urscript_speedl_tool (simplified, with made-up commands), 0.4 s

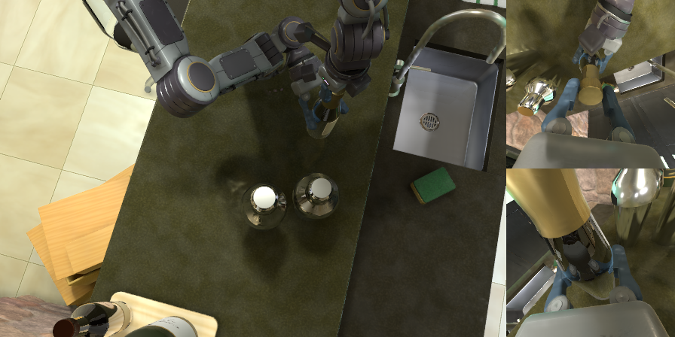R 140 916 325, 44 36 -82, -88 0 -47, 58. L 137 778 330, 0 100 1, 81 0 58, 32. Base. Camera 1053, -1 97 23, 100 1 0

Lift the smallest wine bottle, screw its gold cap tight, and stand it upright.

right: speedl(in_tool([0.001, -0.001, 0.000, 0.29, 0.00, -0.10]), a=5)
right: rq_move(81)
left: speedl(in_tool([0.002, -0.001, 0.001, 0.00, -0.01, 2.09]), a=5)
left: rq_move(253)
set_base([0.000, 0.000, 0.000])
